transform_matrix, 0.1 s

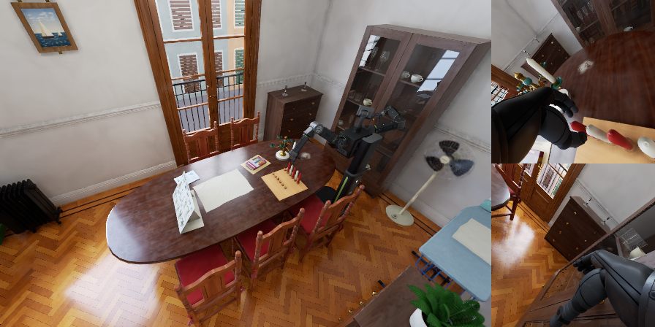R 214 -644 343, 0 0 -100, 100 0 0, 81, tips 13 -10 103, 18 89 104, 3 90 105, -11 90 102, -24 88 86. L 241 547 187, 0 -1 -100, -65 76 0, 34, tips 12 -17 104, 20 -62 105, 5 -63 106, -8 -34 55, -18 -33 50. Base. Camera -796 1778 1497, 63 -41 -66, -52 -85 3
right matrix: 0.000 1.000 -0.001 0.214 1.000 0.000 0.002 -0.644 0.002 -0.001 -1.000 0.343; gripper: 0.081; thumb: 0.013 -0.010 0.103; index: 0.018 0.089 0.104; middle: 0.003 0.090 0.105; ring: -0.011 0.090 0.102; little: -0.024 0.088 0.086
left matrix: -0.758 -0.653 -0.005 0.241 -0.653 0.758 -0.009 0.547 0.009 -0.004 -1.000 0.187; gripper: 0.034; thumb: 0.012 -0.017 0.104; index: 0.020 -0.062 0.105; middle: 0.005 -0.063 0.106; ring: -0.008 -0.034 0.055; little: -0.018 -0.033 0.050
base: 0.000 0.000 0.000

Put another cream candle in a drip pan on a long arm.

right matrix: 0.000 1.000 -0.002 0.215 1.000 0.000 0.001 -0.644 0.001 -0.002 -1.000 0.343
left matrix: -0.757 -0.654 -0.007 0.239 -0.654 0.757 -0.001 0.549 0.005 0.004 -1.000 0.169; thumb: 0.013 -0.017 0.104
